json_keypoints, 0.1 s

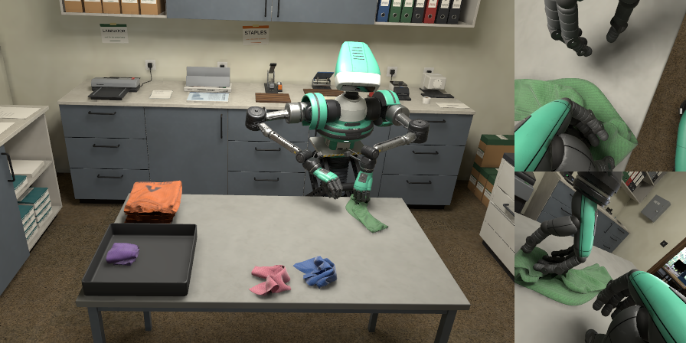R 473 -236 60, 28 21 -94, 75 57 35, 26, tips 15 27 124, 21 67 125, 4 67 125, -13 68 121, -27 70 110. L 450 -91 33, -35 34 -87, -62 62 49, 20, tips 15 -29 124, 21 -64 125, 4 -65 125, -13 -65 122, -28 -67 109. Base. Camera 2064 -1026 1012, -87 23 -44, 24 97 3
{"right": {"points": [439.9, -260.6, 172.2, 456.3, -248.9, 51.7, 490.4, -222.9, 67.5], "thumb": [15.1, 26.6, 124.1], "index": [20.9, 67.2, 125.3], "middle": [3.9, 67.4, 125.3], "ring": [-12.6, 68.0, 121.5], "little": [-27.4, 70.1, 109.6]}, "left": {"points": [491.4, -132.1, 138.2, 437.4, -78.3, 43.4, 462.4, -103.3, 23.6], "thumb": [14.9, -29.1, 124.2], "index": [21.1, -64.3, 125.1], "middle": [3.9, -64.8, 124.8], "ring": [-12.6, -64.9, 121.8], "little": [-27.7, -67.1, 109.3]}, "base": [0.0, 0.0, 0.000]}

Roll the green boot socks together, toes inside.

{"right": {"points": [439.9, -260.2, 172.3, 456.4, -248.5, 51.9, 490.3, -222.6, 67.6], "thumb": [15.2, 26.9, 124.4], "index": [20.9, 66.6, 125.5], "middle": [3.9, 67.3, 125.3], "ring": [-12.6, 67.9, 121.5], "little": [-27.4, 70.0, 109.6]}, "left": {"points": [481.1, -121.6, 138.9, 427.6, -68.5, 43.0, 454.4, -95.3, 22.9], "thumb": [15.0, -28.9, 124.2], "index": [21.1, -65.2, 126.0], "middle": [3.9, -66.1, 125.4], "ring": [-12.6, -65.1, 121.8], "little": [-27.7, -68.1, 109.3]}, "base": [-0.1, 0.0, 0.000]}
